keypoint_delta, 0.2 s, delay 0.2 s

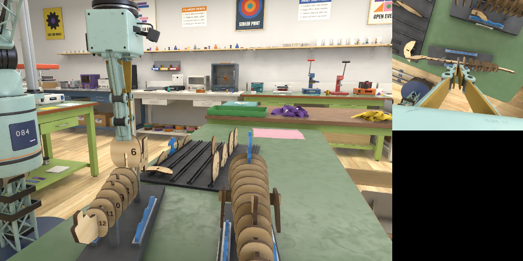R -161 128 573, 1 100 1, -4 1 -100, 4. Camera 363, 0 22 98, 100 0 0

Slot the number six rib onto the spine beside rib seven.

R500505501500500494500500503
